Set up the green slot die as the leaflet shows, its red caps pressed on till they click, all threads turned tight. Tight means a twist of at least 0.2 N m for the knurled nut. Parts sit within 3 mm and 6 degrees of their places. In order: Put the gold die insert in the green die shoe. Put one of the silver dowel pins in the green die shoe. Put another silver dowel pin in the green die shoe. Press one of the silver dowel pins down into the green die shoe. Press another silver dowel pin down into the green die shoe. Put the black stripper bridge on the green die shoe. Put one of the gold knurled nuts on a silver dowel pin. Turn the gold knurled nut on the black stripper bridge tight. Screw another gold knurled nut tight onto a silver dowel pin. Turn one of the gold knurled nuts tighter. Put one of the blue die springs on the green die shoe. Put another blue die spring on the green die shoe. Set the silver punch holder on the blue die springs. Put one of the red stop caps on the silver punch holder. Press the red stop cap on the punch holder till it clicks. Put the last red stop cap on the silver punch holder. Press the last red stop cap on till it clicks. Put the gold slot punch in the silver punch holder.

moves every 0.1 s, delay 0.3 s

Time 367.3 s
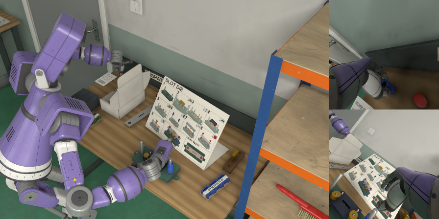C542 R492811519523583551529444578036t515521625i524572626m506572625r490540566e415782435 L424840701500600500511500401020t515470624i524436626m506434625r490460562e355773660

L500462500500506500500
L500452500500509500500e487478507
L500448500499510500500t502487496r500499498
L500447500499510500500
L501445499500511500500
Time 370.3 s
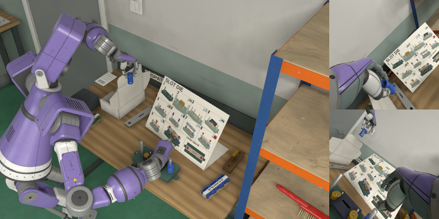C542 R492811519523583551529444578036t515521625i524572626m506572625r490540566e415782434 L450767599500600501414501449020t515470624i524436626m507435626r490458556e386732648

L512519452499514499500e525508475
L511520452500514500500t502487497m499507497r500499500e525508472
L511521452500513500500e524511471
L512525453500512500500e522513471
L511530459499514499500e517519476
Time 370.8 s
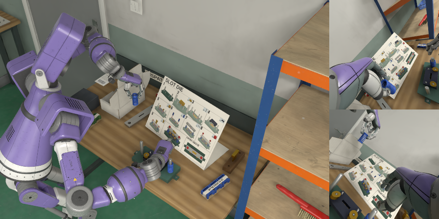C542 R492811519523583551529444578036t515521625i524572626m506572625r490540566e415782434 L457778572501600500403501474020t515470624i524436626m507435626r490458556e401737635

L508536468499516499500e512529484
L504543481500516500500
L502545494500514500500
L500539500499509499500
L500527501499504499500
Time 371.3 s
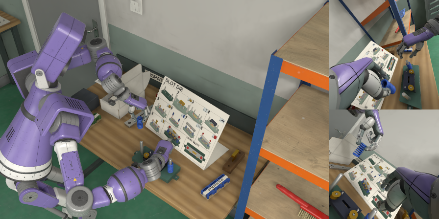C542 R492811519523583551529444578036t515521625i524572626m506572625r490540566e415782434 L462793549501600501400501501020t516470625i524436626m506435625r490457556e412746621

L499515500
hold
hold
L500499501
hold
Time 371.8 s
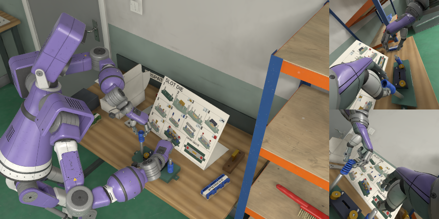C542 R492811519523583551529444578036t515521625i524572626m506572625r490540566e415782434 L463811547501600500401501515020t516470625i524436626m506435625r490457556e412758622

Lt500487496
L500500500500500501500
L500502501499500502500
L500503502
L500503502
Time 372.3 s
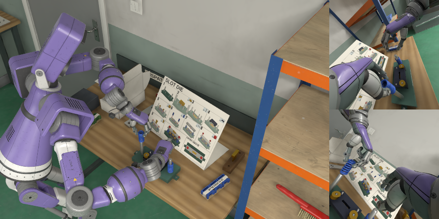C542 R492811519523583551529444578036t515521625i524572626m506572625r490540566e415782434 L463811547501600500401501515020t515470625i524436626m506435625r490457556e411758623

L499503500
L500504500
L500507500e500501499
L500512500e500503499
L500517500
